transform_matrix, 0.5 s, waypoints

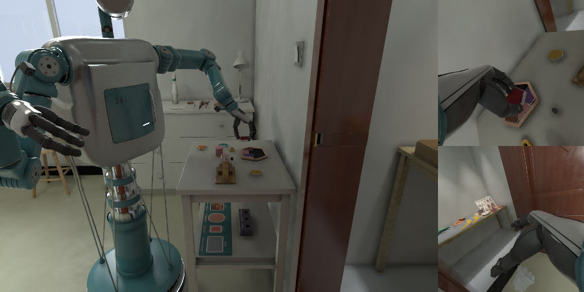R 423 -366 330, 54 66 -53, 80 -60 6, 96, tips 15 -12 123, 21 106 124, 4 106 125. L 382 409 100, 0 0 -100, -96 -27 0, 35, tips 15 -20 124, 23 -72 125, 6 -70 125. Base. Camera 917 -629 485, -51 79 -34, 84 54 -2
right matrix: 0.277 0.796 0.539 0.423 0.452 -0.603 0.657 -0.366 0.848 0.062 -0.527 0.330; gripper: 0.096; thumb: 0.015 -0.012 0.123; index: 0.021 0.106 0.124; middle: 0.004 0.106 0.125
left matrix: 0.267 -0.964 0.005 0.382 -0.964 -0.267 -0.004 0.409 0.006 -0.004 -1.000 0.100; gripper: 0.035; thumb: 0.015 -0.020 0.124; index: 0.023 -0.072 0.125; middle: 0.006 -0.070 0.125
base: 0.000 0.000 0.000

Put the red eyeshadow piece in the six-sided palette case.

left matrix: 0.764 -0.645 0.010 0.395 -0.645 -0.764 0.000 0.447 0.007 -0.007 -1.000 0.083; gripper: 0.021; thumb: 0.016 -0.033 0.122; index: 0.023 -0.065 0.124; middle: 0.007 -0.063 0.123
